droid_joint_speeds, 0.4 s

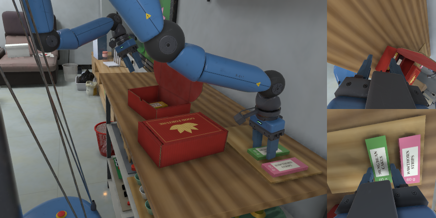R joints 23 32 47 2 -68 -12, 604 -434 26, 19 -4 -98, -21 -98 0, 51. L joints 15 0 108 28 -93 13, 488 216 139, 32 -40 -86, 30 -82 49, 52. Torso joints 751. Base. Camera -57 -802 431, 53 75 -39, 83 -55 7

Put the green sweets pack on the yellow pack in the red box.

[0.00, -0.08, 0.32, 0.00, -0.24, 0.01, 0.50, 0.00, 0.00, 0.00, 0.00, 0.00, 0.00, 0.45, 0.000, 0.000, 0.000, 0.000]
